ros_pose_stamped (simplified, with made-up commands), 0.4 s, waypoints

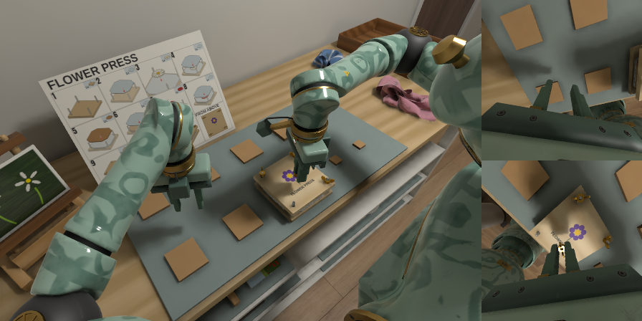R 430 -40 100, 0 0 -100, 88 -47 0, 12. L 521 197 103, 0 0 -100, -54 -84 0, 36. Base. Camera 173 319 595, 55 -41 -73, -63 -78 -3
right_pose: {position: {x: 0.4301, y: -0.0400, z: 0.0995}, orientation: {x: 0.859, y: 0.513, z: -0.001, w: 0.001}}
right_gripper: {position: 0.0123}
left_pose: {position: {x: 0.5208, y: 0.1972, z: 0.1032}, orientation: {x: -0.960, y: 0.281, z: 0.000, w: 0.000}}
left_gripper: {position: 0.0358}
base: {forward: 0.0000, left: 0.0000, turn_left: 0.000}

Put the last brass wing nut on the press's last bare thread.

right_pose: {position: {x: 0.3975, y: -0.0060, z: 0.0921}, orientation: {x: 0.811, y: 0.584, z: -0.001, w: -0.002}}
right_gripper: {position: 0.0003}
left_pose: {position: {x: 0.5209, y: 0.1972, z: 0.1031}, orientation: {x: -0.960, y: 0.281, z: -0.001, w: 0.000}}
base: {forward: 0.0001, left: 0.0000, turn_left: 0.000}
